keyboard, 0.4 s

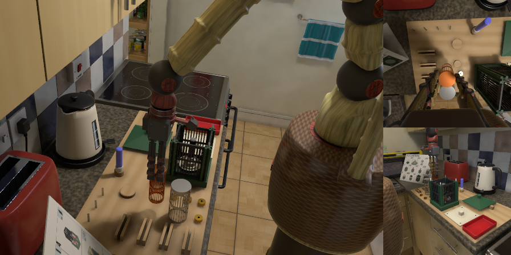R -24 647 788, 0 100 1, 16 -1 99, 43. Camera 1738, 6 54 84, 99 -11 0

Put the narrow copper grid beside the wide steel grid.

> a2 f43 s4 x9
